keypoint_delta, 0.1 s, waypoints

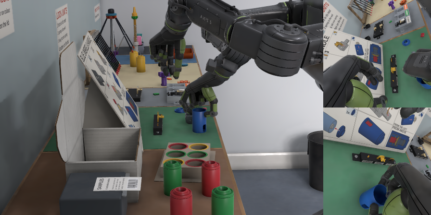R 93 445 1436, -1 100 -1, -83 0 56, 21, tips 17 22 106, 17 71 107, 6 45 63, -10 42 56, -22 42 51. L 21 303 1387, -1 100 1, 42 1 -91, 27, tips 15 -26 124, 23 -68 125, 7 -68 125, -10 -40 66, -22 -39 60. Base. Camera 486, -1 28 96, 100 2 0

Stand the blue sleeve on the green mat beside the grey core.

R500500499506500497494500505t498495501i499506500m500500500r500499500l501499501 L499500501504500495499500503t500500500i500500500m500500500r500500501l500500500 B500499500
